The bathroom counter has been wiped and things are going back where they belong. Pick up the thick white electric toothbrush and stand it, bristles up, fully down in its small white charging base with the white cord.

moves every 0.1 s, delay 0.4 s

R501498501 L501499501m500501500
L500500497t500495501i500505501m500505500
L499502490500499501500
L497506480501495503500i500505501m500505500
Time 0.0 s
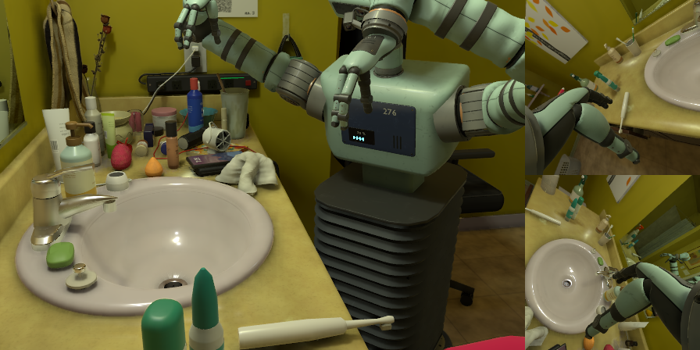C520 R470521507500600500442500419081t513490603i518589604m503590605e461518584 L535539428500600500558500581080t513510603i518411604m503410605e614527431

L494510471501490506500t500496501m500501500
L492513465501486508500t500490501i500505501m500502500
L492516462502485509500t500497500i500501500m500501500
L491518463502484510500t500494501i500504501m500503500
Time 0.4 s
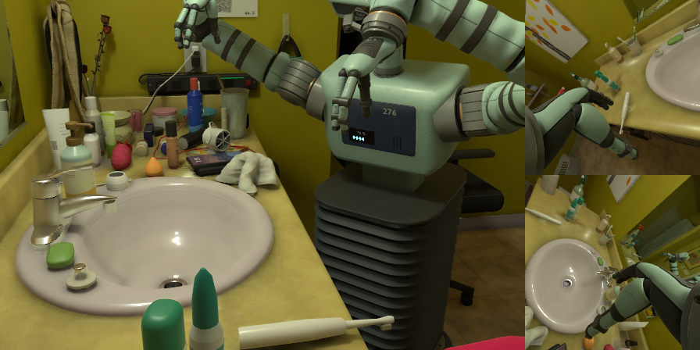C520 R470521507500600500442500419081t513490603i518589604m503590605e461518584 L534541423498600501556500583077t513506604i518416605m503415605e614530430

L491520464501484510500t500505499i500498499m500501500
L491523465501484510500
L491526467501484510500
L491528469501484510500i500499500
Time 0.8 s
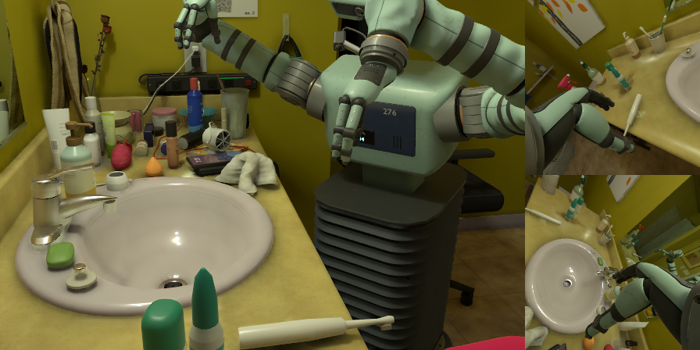C520 R470521507500600500442500419081t513490603i518589604m503590605e461518584 L529548407485599503536503593069t513500605i518419606m503417605e612537428

L491531472502484510500
L491534477502485509500
L492536482501485509500
L493535487501487508500
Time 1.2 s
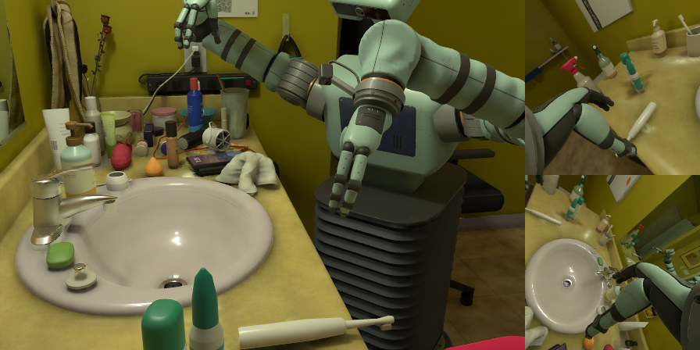C520 R470521507500600500442500419081t513490603i518589604m503590605e461518584 L524560391471596500512504599074t513504604i518417605m504418605e609545427

L494532492501490506500
L497524496500494504500
L498515500
L499507501
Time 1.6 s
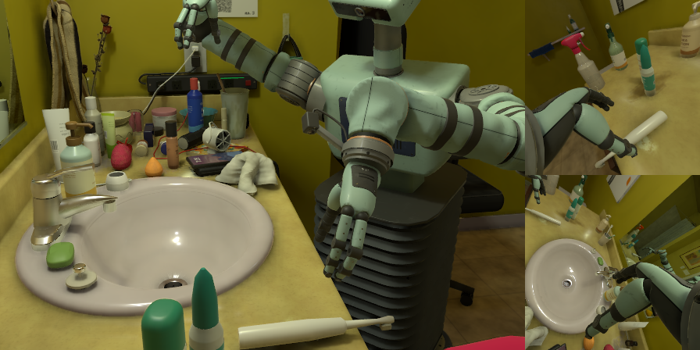C520 R470521507500600500442500419081t513490603i518589604m503590605e461518584 L520575383460591495490501599074t513504604i518417605m504418605e606554427

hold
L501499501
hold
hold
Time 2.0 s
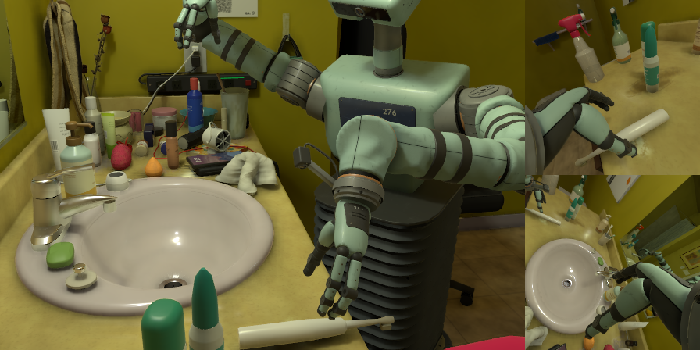C520 R470521507500600500442500419081t513490603i518589604m503590605e461518584 L518584381457590493485500599074t513504604i518417605m504418605e605558427

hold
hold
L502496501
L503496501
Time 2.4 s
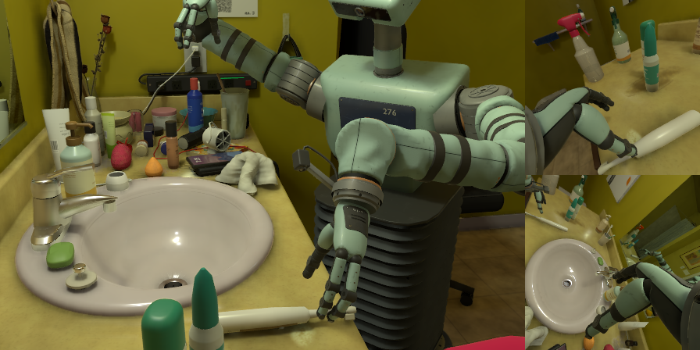C520 R470521507500600500442500419081t513490603i518589604m503590605e461518584 L518584381457590493485500599074t513504604i518417605m504418605e605558427

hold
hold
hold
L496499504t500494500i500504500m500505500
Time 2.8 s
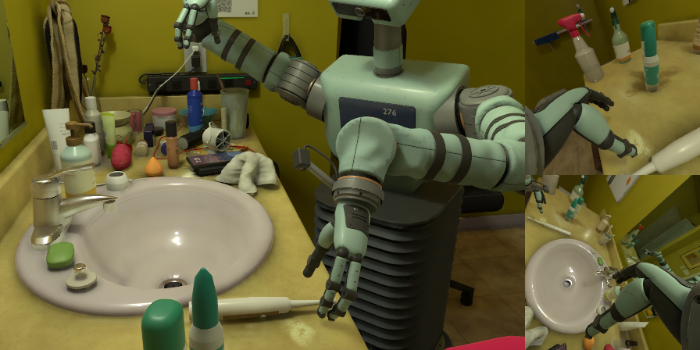C520 R470521507500600500442500419081t513490603i518589604m503590605e461518584 L518583381457590493485500599074t513504604i518417605m504418605e605558427

L491499507t500488500i500510500m500511500
L485499511500501501500t500487500i500511500m500512500
L479500515500502501500t500499500i500502500m500501500
L477502516500502501500t500493500i500503500m500502500
L477503516t500498500i500501500m500502500
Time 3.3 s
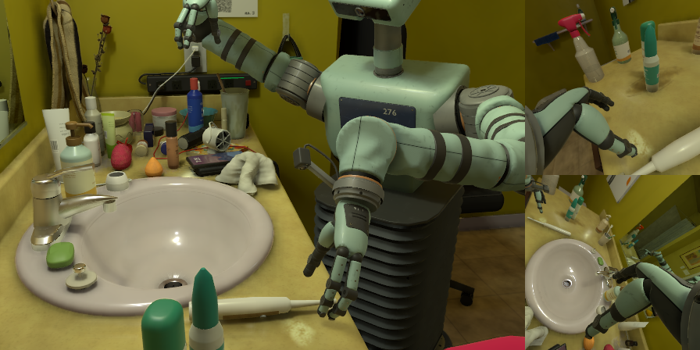C520 R470521507500600500442500419081t513490603i518589604m503590605e461518584 L517583382457590493485500599069t513501604i518420606m504420605e603558428

L477505515500501501500t500496500i500503500m500505500
L479509514500502501500i500504500
L483515511t500493500i500504500
R502499500 L488520507t500499500i500501500
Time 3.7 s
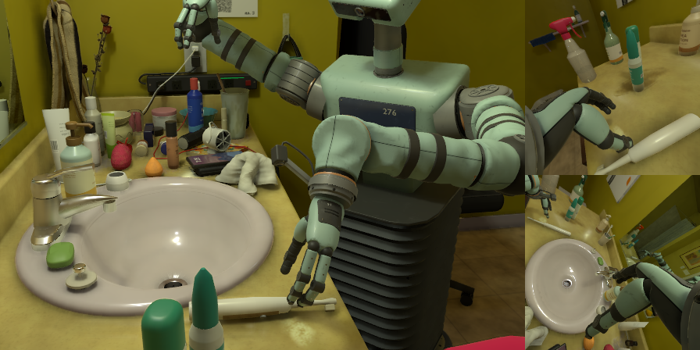C520 R470521507500600500442500419081t513490603i518589604m503590605e461518584 L507584388456590494487500599053t513492605i518427606m504427605e595559430

L493520504t500497500i500502500m500502500
L496516502t500503500i500500499m500501500
L499511500
L501506501i500499500m500499500
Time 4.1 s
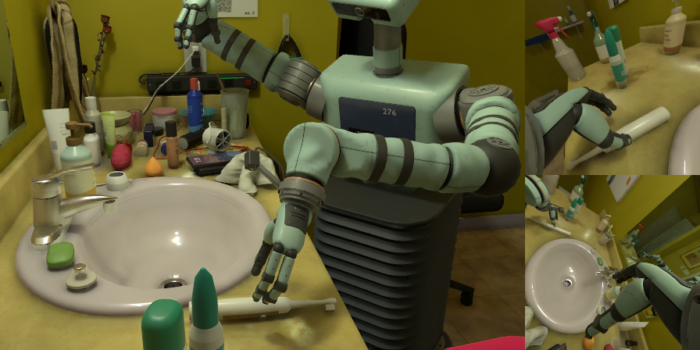C520 R470521507500600500442500419081t513490603i518589604m503590605e461518584 L498590393455589495489499599044t513488605i518431606m504431605e588562433

L502502501
hold
hold
L501498500
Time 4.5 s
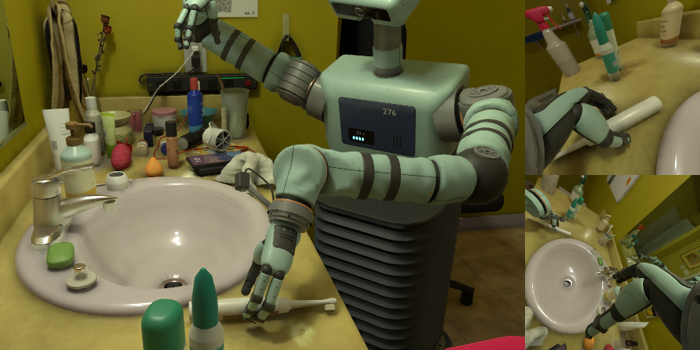C520 R470521507500600500442500419081t513490603i518589604m503590605e461518584 L496597394455589495489500599045t513489605i518432605m504432605e587565434

hold
hold
Lt501494500i500506500m500506500
Lt501488501i501505501m499505502
Lt501483499i502511499m500511498
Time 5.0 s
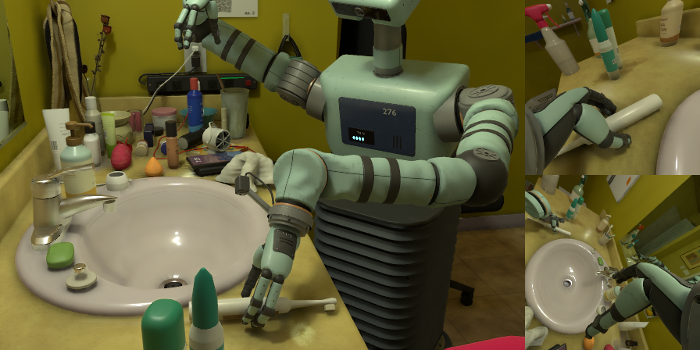C520 R470521507500600500442500419081t513490603i518589604m503590605e461518584 L496598394455589495489500599046t513490605i518431605m504431605e587566434

Lt502482497i501511498m500511497
Lt502481496i500511498m500511497
Lt502482495i499511497m500510496
Lt501483496m500510496
Lt500482495
